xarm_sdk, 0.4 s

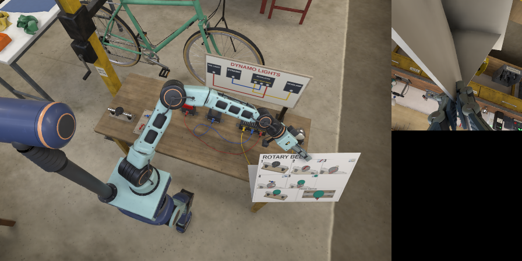R 320 -660 1149, -8 -81 -59, 82 29 -50, 2. Base. Camera -160 -368 2066, 44 19 -88, 33 -94 -4
arm.set_servo_cartesian([319.9, -659.6, 1149.4, -139.7, 39.6, 137.6])
arm.set_gripper_position(13)
base.move(0.0, 0.0, 0.0)

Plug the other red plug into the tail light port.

arm.set_servo_cartesian([319.9, -659.6, 1160.4, -139.2, 39.8, 138.0])
arm.set_gripper_position(0)
base.move(0.1, 0.0, 0.0)
